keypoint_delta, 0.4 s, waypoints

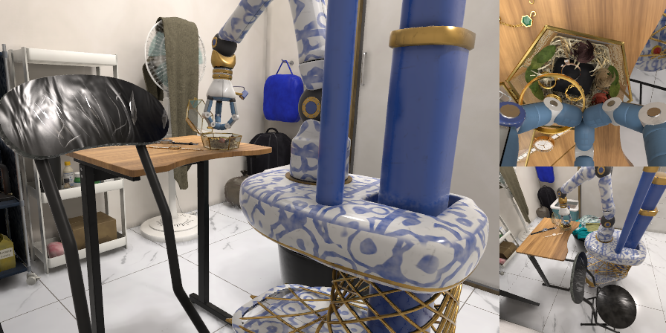R -91 127 1117, -6 99 -11, 18 -10 -98, 1, tips 0 -9 132, 8 5 132, -5 5 131. Base. Camera 875, 0 21 98, 100 -2 0

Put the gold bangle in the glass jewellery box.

R498526496500500495499501504t500503498i498497498m500497499 B500500500
